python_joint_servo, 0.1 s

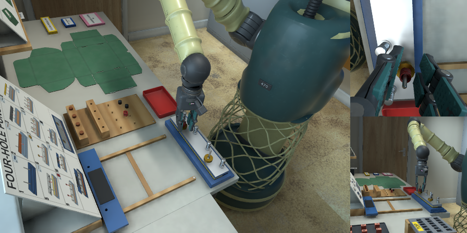R joints 135 30 48 121 -61 -60 13, 601 -77 87, 0 0 -100, 82 -57 0, 27. Torso joints 441. Base. Camera 1132 301 756, -55 -45 -70, -70 71 11
arm.servo_j([2.364, 0.529, 0.831, 2.114, -1.070, -1.051, 0.231])
arm.gripper.move(0.027)
torso.move(0.441)
base.move(0.000, 0.000, 0.000)

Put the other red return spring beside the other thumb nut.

arm.servo_j([2.373, 0.533, 0.835, 2.112, -1.060, -1.060, 0.225])
